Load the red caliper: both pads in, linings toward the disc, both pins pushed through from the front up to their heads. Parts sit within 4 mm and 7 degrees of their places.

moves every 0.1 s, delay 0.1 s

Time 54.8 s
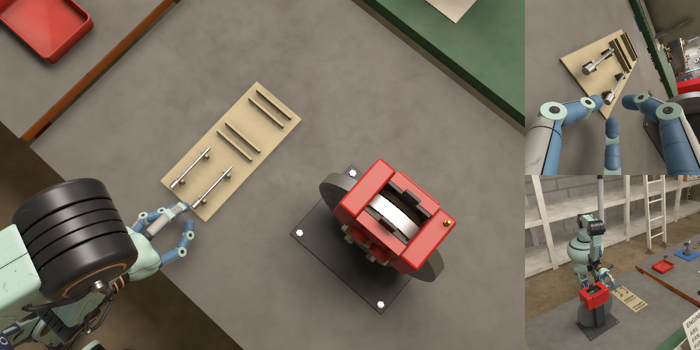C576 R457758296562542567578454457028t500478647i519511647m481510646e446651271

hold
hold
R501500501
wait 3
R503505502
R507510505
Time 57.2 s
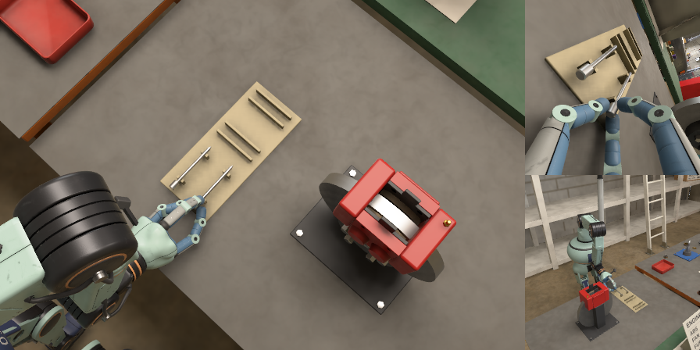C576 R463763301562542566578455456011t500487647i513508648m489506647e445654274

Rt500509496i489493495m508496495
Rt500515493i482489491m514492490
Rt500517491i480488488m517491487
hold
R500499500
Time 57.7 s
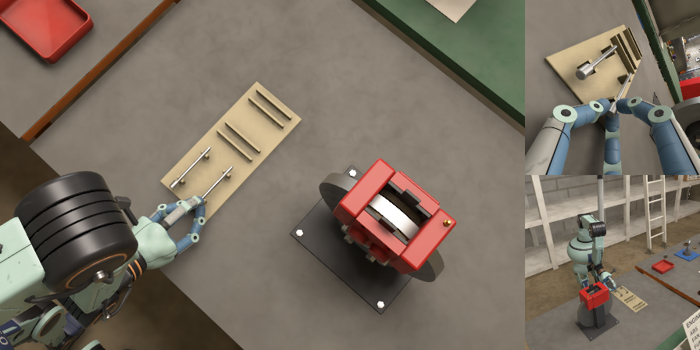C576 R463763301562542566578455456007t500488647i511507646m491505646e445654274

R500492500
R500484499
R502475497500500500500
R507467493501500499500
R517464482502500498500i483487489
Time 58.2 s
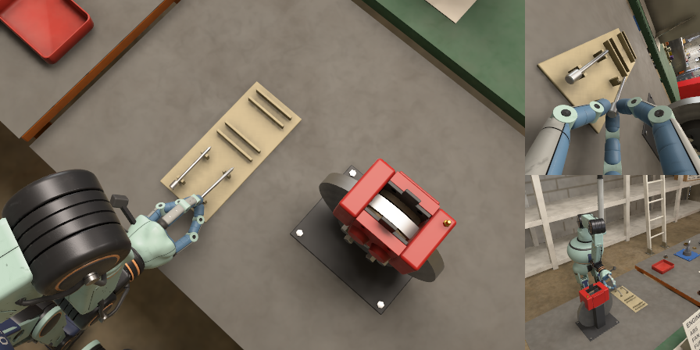C576 R464757301562542566578455456006t500489646i511508646m492505646e444647272

R527465472503499497500
R533466466504499497500
R533467465504500497500i482487488m516491489
R533466465503500496500
R533466466503500496500
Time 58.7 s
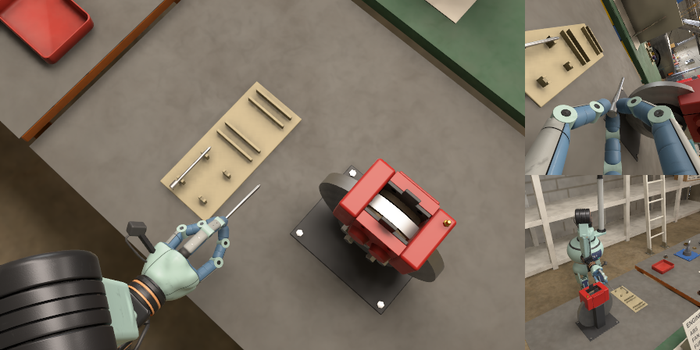C576 R477738286564536569576454454006t500489646i511507646m492505645e448629249

R534467465504500496500
R534467464504500496500
R533467465504500497500
R533466466504500497500
R533469467503500497500
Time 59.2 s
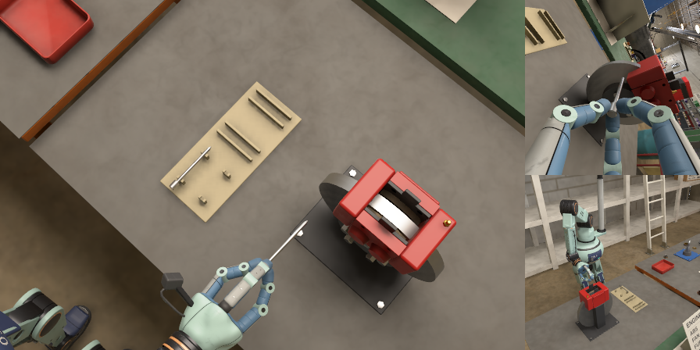C576 R496719267565526571573452451006t500489646i511507646m492505645e444616227

R534474469503500497500
R535481475
R533489482
R526494492i483486488
R517497501
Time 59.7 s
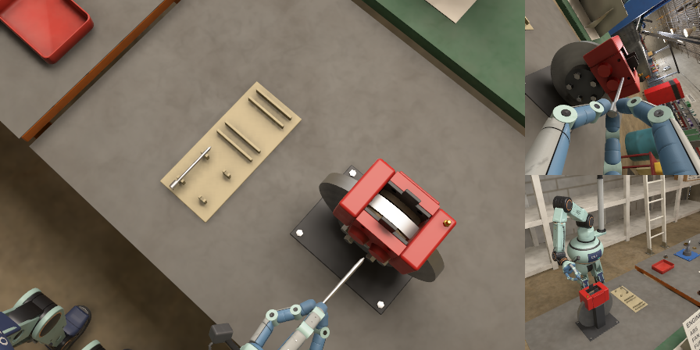C576 R515706252566521572571452449006t500489646i511507646m492505645e441613217

R508499504
hold
hold
Rm515491490
R501500500
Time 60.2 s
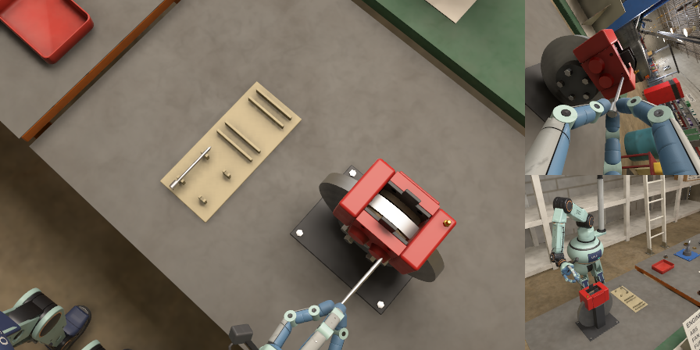C576 R518706253566521572571452449006t500489646i511507646m492505645e442614218

R503500502499499500500
R505500504498498501500
R505500504
R504500504
R504501504
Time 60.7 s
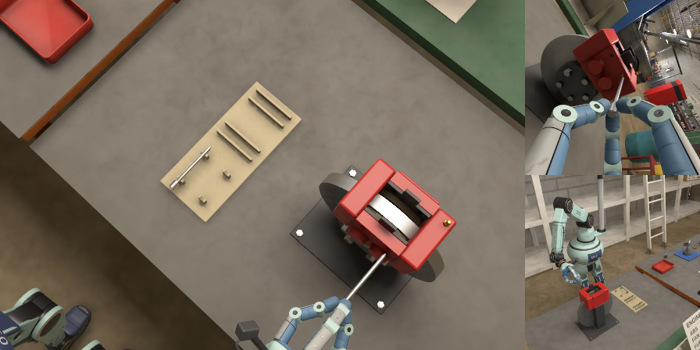C576 R520706254565523573572451451006t500489646i511507646m492505645e442614218

R504500504
R504500505
R504500505
hold
hold
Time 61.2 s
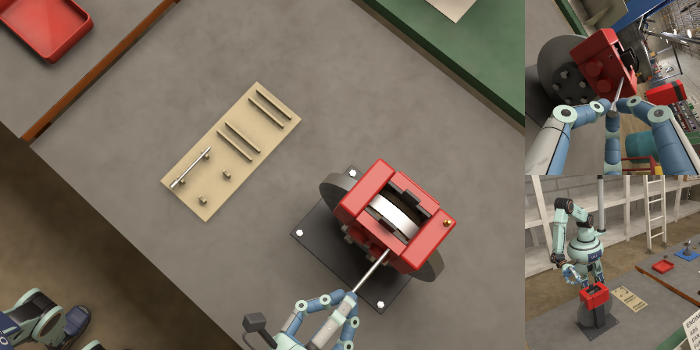C576 R523706257565523573572451451006t500489646i511507646m492505645e442615220

hold
hold
R504499505
R509499510
R512500513
R514500515
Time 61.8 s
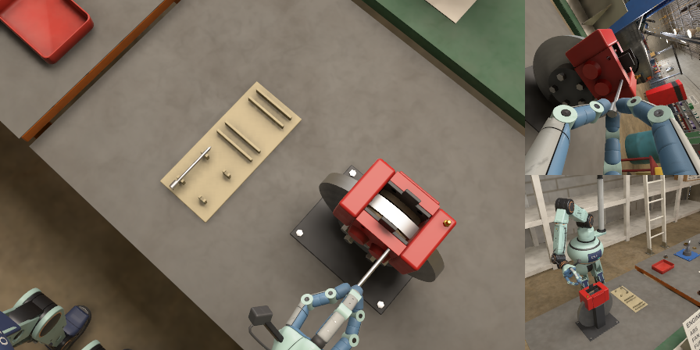C576 R525706259565523573572451451006t500489646i511507646m492505645e443615221

R514500516
R513500515
R511500513
R509500511
R507499508
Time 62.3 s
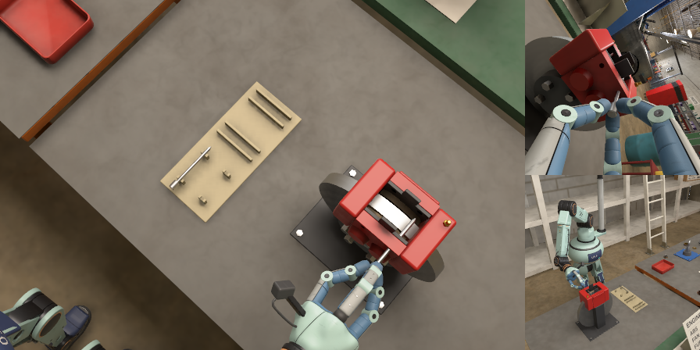C576 R533706268564523573572451451006t500489646i511507646m492505645e445619227

R505499505
hold
R501500501
hold
Rt501515492i482485487m514491490
Rt501511494i486489491m511493493
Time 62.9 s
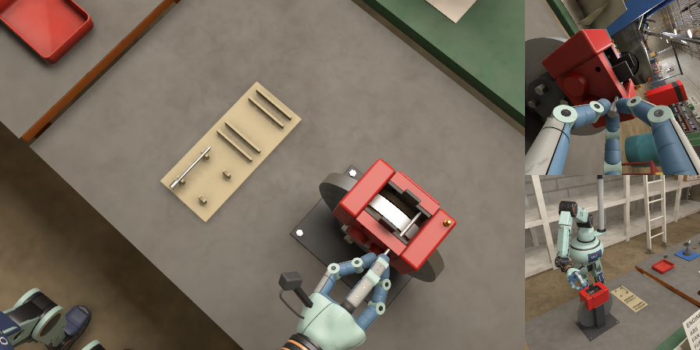C576 R534706269565523573572451451006t500489646i511507646m492505645e446619228

Rt500504498i495496497m504498498
Rt500499500i501501500m499501500
Rt500497500i503502500m497502500
Rt500496500i504502500m496502500
hold
Rt500498500i501501500
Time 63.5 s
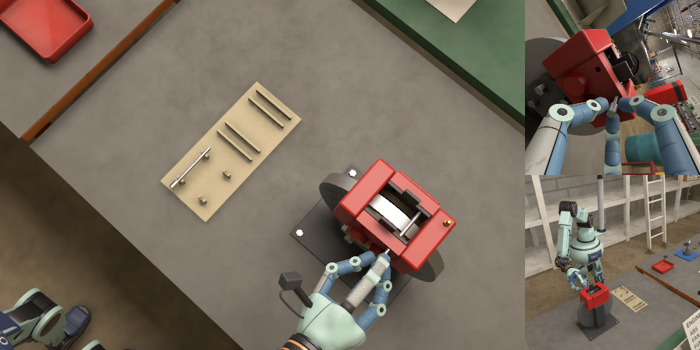C576 R534706269565523573572451451014t500485646i515509647m489507646e446619228

Rt500498500m497501500
R499500499m497501501
R496500495i500499500m498501501
R492500492
R490498489m499501500
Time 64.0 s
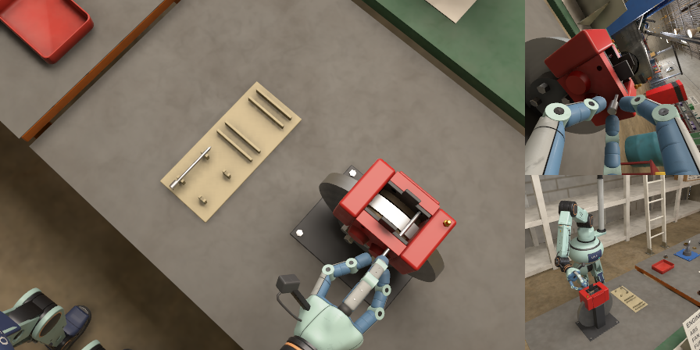C576 R532706268565523573572451451019t500482646i515509647m485508647e445618227

R489497488
R493498493
hold
R500500500
Rt500505500i495497500m504498500
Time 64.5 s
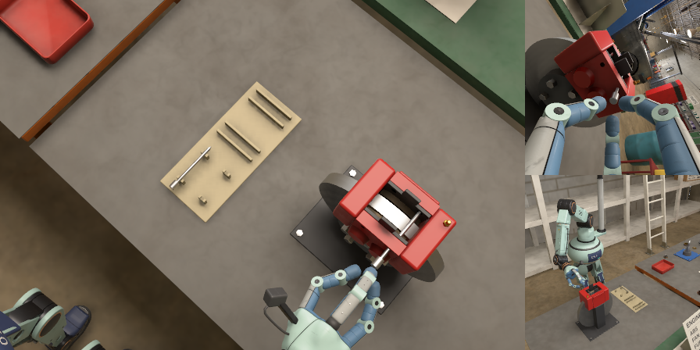C576 R529705264565523573572451451020t500482646i515509647m484509646e444616225

hold
Rt500505500i495497500m504498500
Rt500505500i495497500m504497500
Rt500505500i495497500m504497500
Rt500505500i495497500m504497500
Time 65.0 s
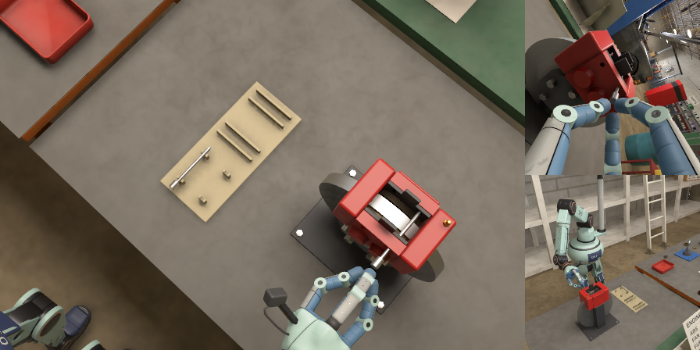C576 R529705264565523573572451451006t500489647i509505647m489506647e444616225

Rt500505500i495497499m505498500
Rt500504500m505498500
Rt500503498i495497497m504498498
R502500502t500510494i486491491m513493492
R505500505t500518489i477486483m521488484
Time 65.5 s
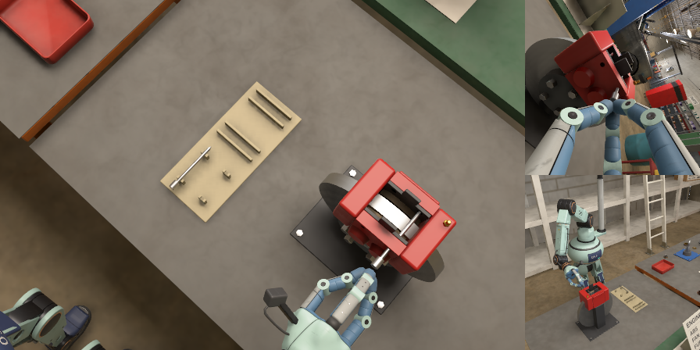C576 R529705265565523573572451451000t500493647i506504647m493504647e444617225

R506500507t500522486i472483477m527485478
R506500507t500522486
R506500507m526485479
R507500508
R507501508
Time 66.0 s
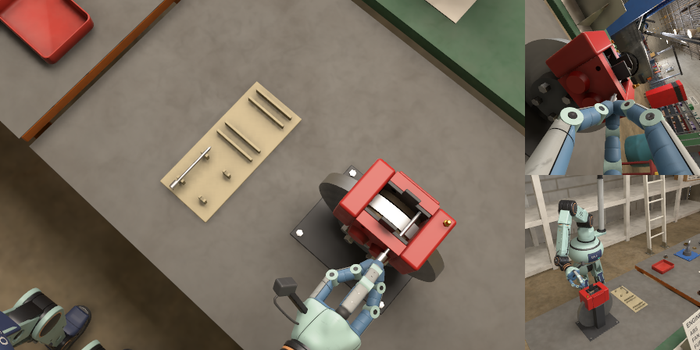C576 R533705268565523573572451451000t500495646i505503647m494503646e445618227

R506500506
R503500503i472483477
Rt500518489i476485481m522487483
Rt500514492i481488487m517490488
Rt500510495i486491491m512493492
R501501501t500508496i489493493m509495494
R496501496t500502498i494496496m504497497
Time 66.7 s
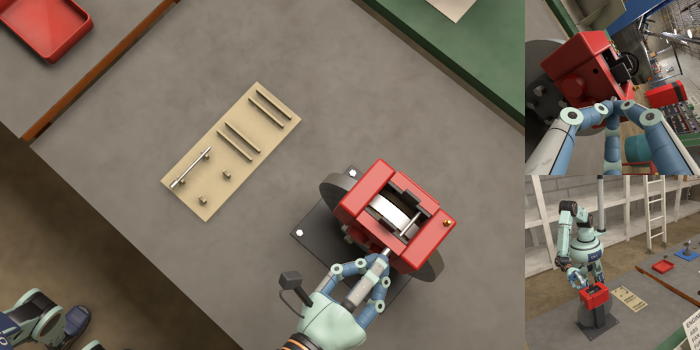C576 R534705270565523573572451451000t500494646i505504647m494503646e445619228

R489501488t500492499i505503498m495503499
R477501479t500486500i513507499m489507500
R466503475500500501500t500487500i513507500m489507500
R458509487499500501500m491505501
R452517505498500502500
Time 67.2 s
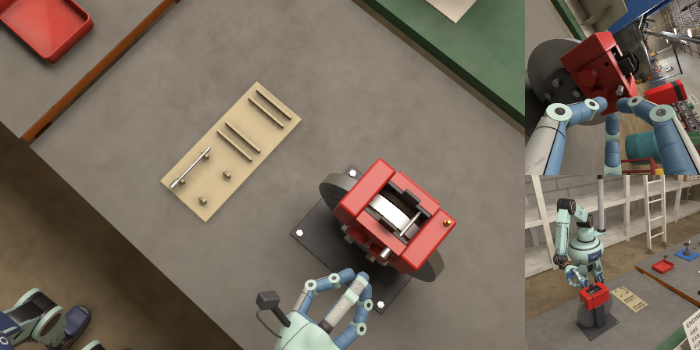C576 R525706262565523572572452451019t500481646i515509646m485509646e443615223

R450522520497500502500
R452523529497499502500
R451525532498499503500
R451525532498500503500
R452525532497500503500
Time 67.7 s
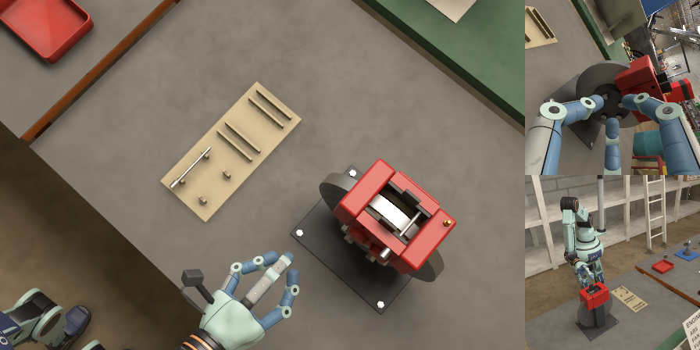C576 R498717272564529571574452453028t500479646i519511647m481511647e442614231

R452525532497500503500
R452525532497500503500
R453524531497500502500
R452524531498500502500
R452525532498500503500
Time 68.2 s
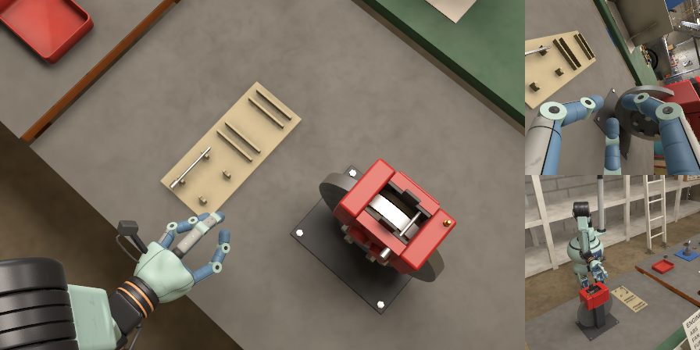C576 R469732291563537568576453455028t500478646i519511647m481511647e443625258

R455527530497501503500
R459530527497501502500
R469536520
R481539512499500501500
R491532505
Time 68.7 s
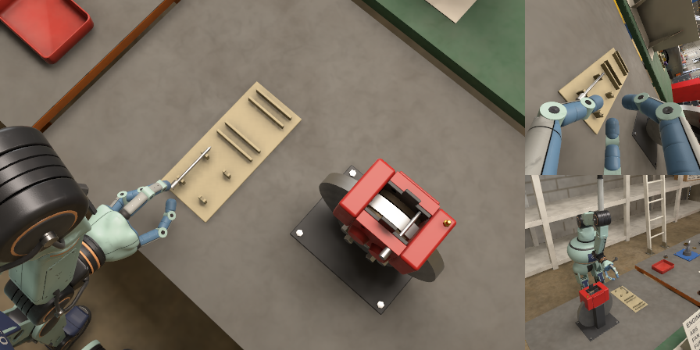C576 R450747304562541566577454456028t500478646i519511647m481511647e436640283

R497521502
R500511500
hold
hold
hold
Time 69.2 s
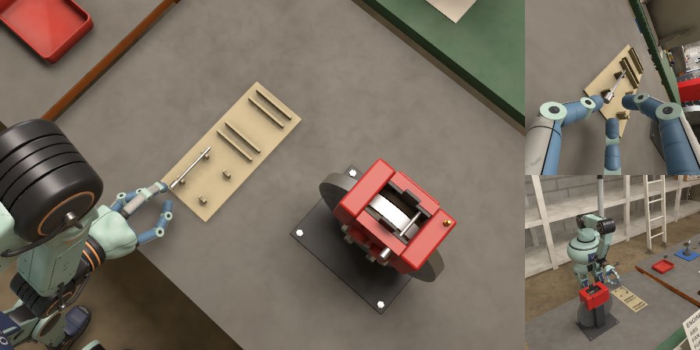C576 R447757305562542566578454456028t500478646i519511647m481511647e435652287

R503505504
R506510507
R508512509
R509511509
R508508509
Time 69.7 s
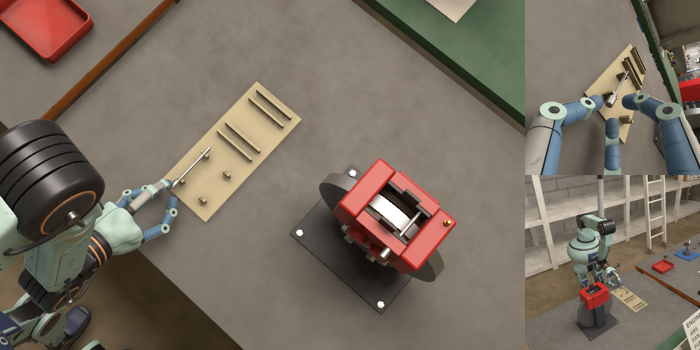C576 R450761308562542566578454456028t500478646i519511647m481511647e435654288

R507504507
R504501504
hold
hold
Rt500504500i495498500m504498500
hold
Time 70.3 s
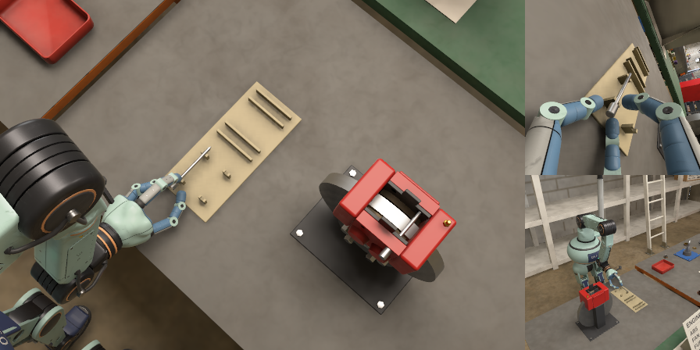C576 R453763311562542566578454456028t500478646i519511647m481511647e435654288

Rt500504500i495497500m505498500
Rt500504501i495497500m505498500
Rt500504501i495497500m504497500
Rt500505500i495497500m504497500
Rt500506500i499499500m505497500
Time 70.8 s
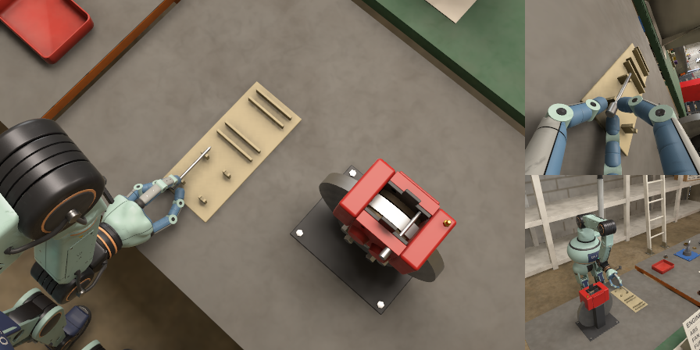C576 R453763311562542566578455456013t500485647i512507647m488507647e435654288

Rt500502499
Rt500505497i492495496m506497496
Rt500512493i482490489m515491490
Rt500516491i478488485m518489486
Ri480489487m518489488
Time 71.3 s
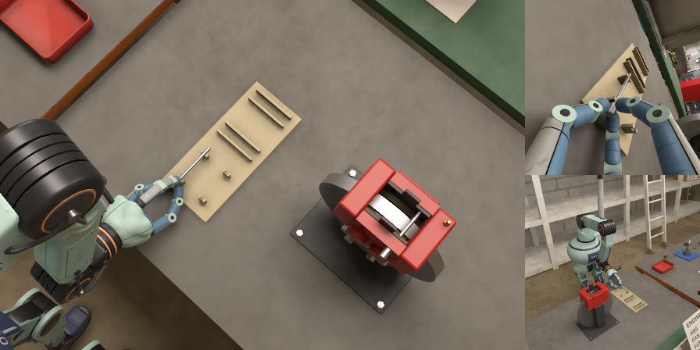C576 R453763311562542566578454456008t500488646i510506647m490506646e435654288

Ri481489488
hold
hold
R500492500
R501483500
R503473497501500500500
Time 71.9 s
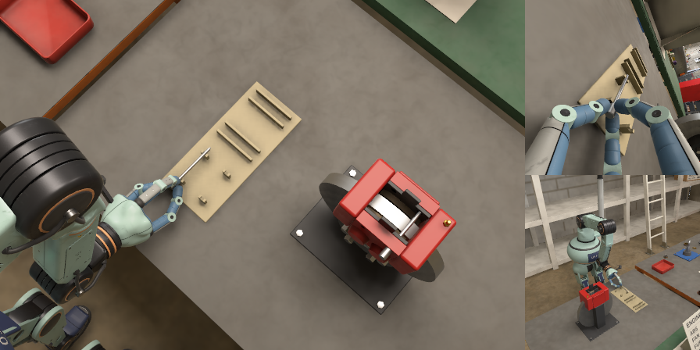C576 R453761311562542566578454456007t500488646i509506646m490506646e435653288

R508467492
R518465481502500498500
R528465471503500497500i482489488
R533466466504499497500t500517491i480487486m520488486
R534467464504499496500t500515492i482488487m519489487
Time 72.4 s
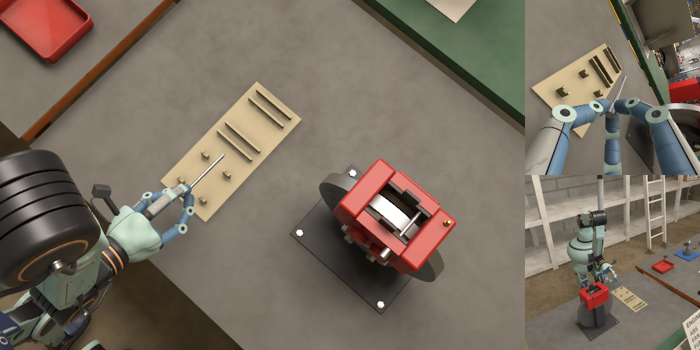C576 R462743301563538568576454455007t500488646i509506646m490506646e440636274

R535467464504500496500i481488487
R535467464504500496500i482489488m518489488
R534467464504499496500
R534467464503499497500
R535467464503500497500
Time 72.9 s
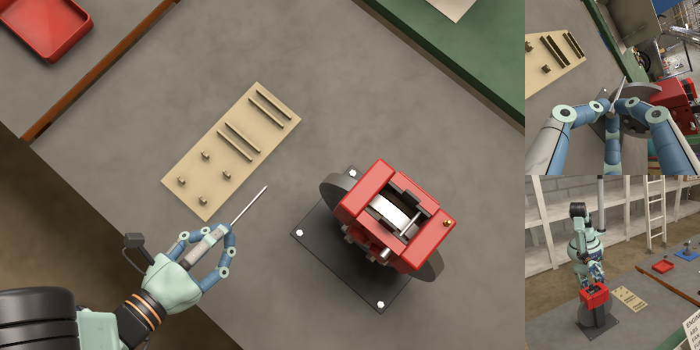C576 R480724281565529571574452452007t500488646i509506646m490506646e445621244

R535467465504500497500
R534470467504500497500
R535474469503500497500
R535481474
R534487480501501499500
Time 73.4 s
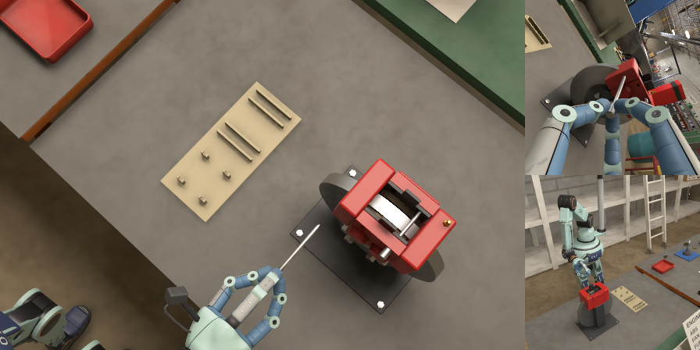C576 R499708263566521572571451450007t500488646i509506646m490506646e440611225

R526494492
R517498502
R509499504
hold
hold
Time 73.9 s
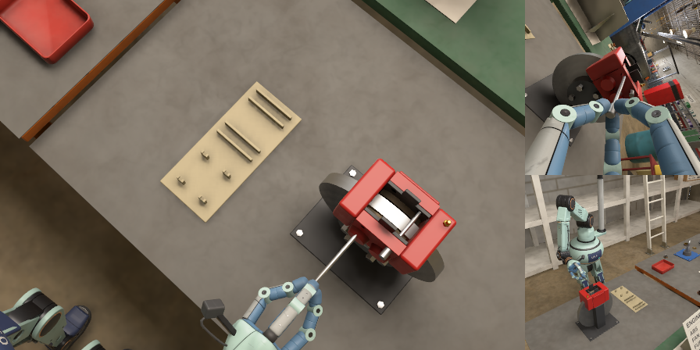C576 R510706261566521572571451449007t500488646i509506646m490506646e440611222

hold
R501499501498500502500
R502499503496499504500
R502498503495499504500
R501498502495500504500
R501499501
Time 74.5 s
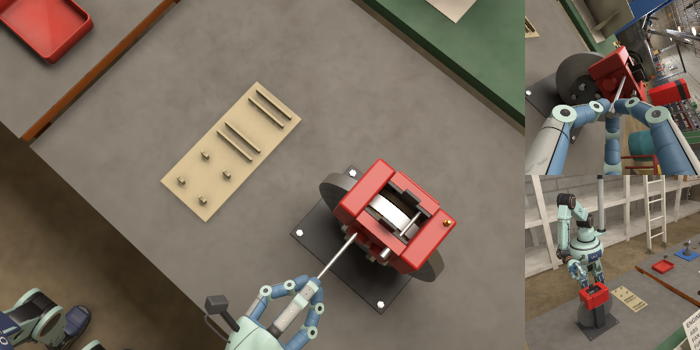C576 R510706262564527572573452452007t500488646i509506646m490506646e438608224

R500500501499500501500
hold
hold
R502500502
R504500504
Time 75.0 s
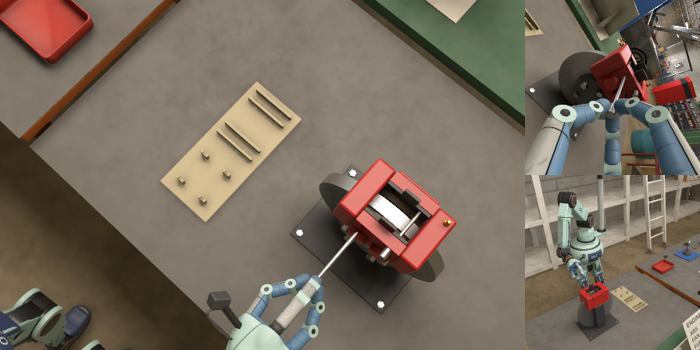C576 R511705262564530571574453453007t500488646i509506646m490506646e436607224

R504500505
R504500505
R504499504
R504499504
hold
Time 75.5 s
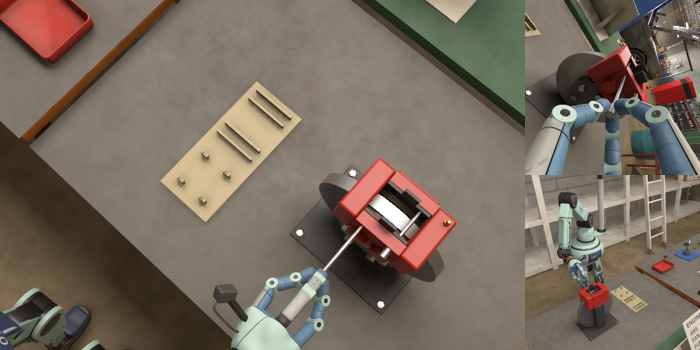C576 R513705264564530571575453453007t500488646i509506646m490506646e437607226

hold
hold
hold
R505500505
R509500510
R512501514
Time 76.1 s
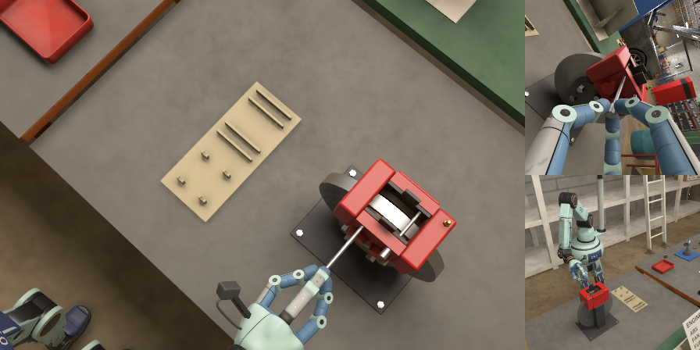C576 R514705266564530571574453453007t500488646i509506646m490506646e437608227

R513500515i483489488m517488487
R514500515
R513500515
R512499513
R510499511
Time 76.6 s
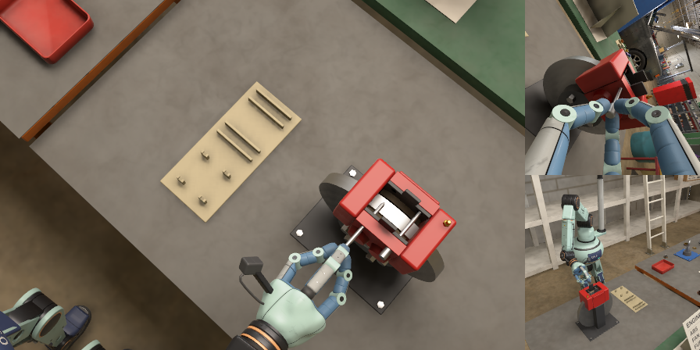C576 R522705275564530571575453453007t500488646i509505646m490505646e440611232

R507500508
R505500505
hold
R500500501
hold
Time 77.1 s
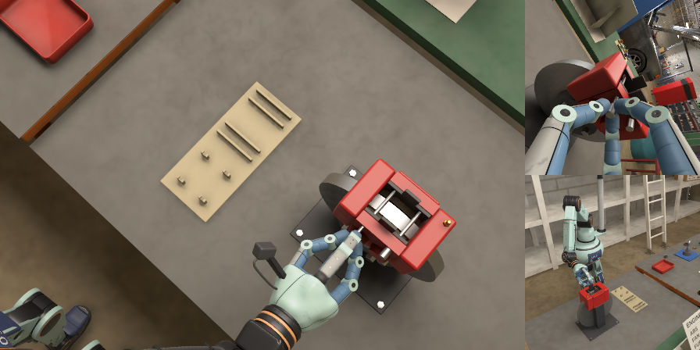C576 R525705278564530571575453453007t500488646i509505646m490505646e440612234

hold
Rt500511494i487491492m513491492
Rt500504499i495497498m505497498
Rt500499500i501501500m499500500
Rt500497500i503502500m497501500
Rt500496499i504502499m496502499
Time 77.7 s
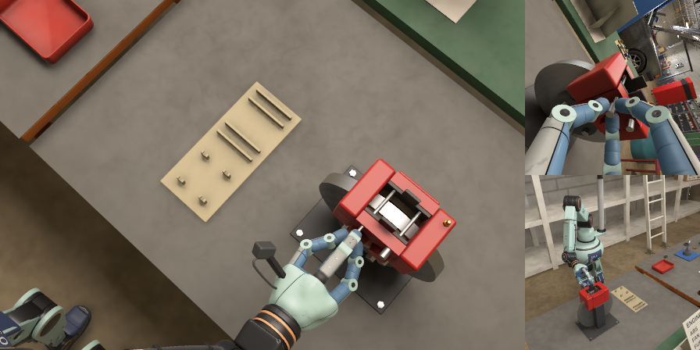C576 R525705278564530571574453453010t500486647i511506647m489506647e440612234

hold
Ri503502500m498501500
Rm499501500
R500500499m499501501
R496500496t500499501
R492500492i501500500m499501501
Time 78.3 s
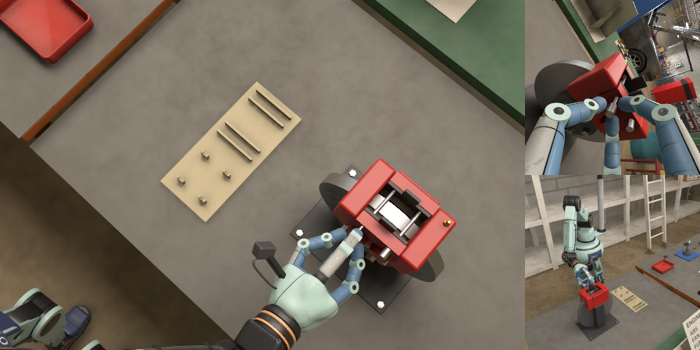C576 R524705277564530571574453453018t500483646i515509646m485508646e440611233

R490499488
R490498488
R493499492
hold
hold
